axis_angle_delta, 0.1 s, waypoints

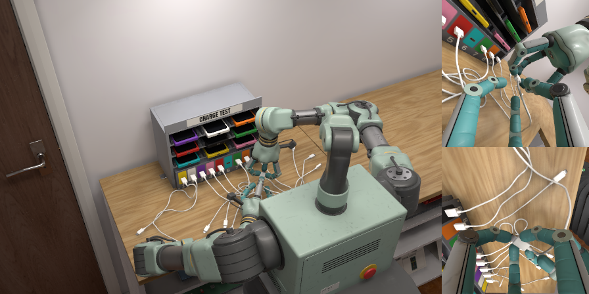R 487 -93 96, 6 5 -100, -79 61 -2, 17, tips 0 -16 132, 15 8 133, -15 6 133. L 445 -60 94, 78 -63 1, -10 -10 99, 34, tips 0 25 147, 22 -13 147, -22 -13 147. Base. Camera -544 495 1253, 69 -30 -66, -42 -91 -3

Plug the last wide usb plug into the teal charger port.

right position: 0.1 -0.1 0.0; gripper: 0.2; thumb: 0.0 0.1 0.0; index: -0.9 -0.3 -0.5; middle: 1.1 -0.1 -0.6
left position: 1.4 -0.8 0.4; rotation: 0.45 0.73 -0.51 6.5; gripper: 2.4; thumb: 0.0 -0.6 0.0; index: -0.4 0.3 0.0; middle: 0.5 0.3 0.0
base: 0.0 0.0 0.0
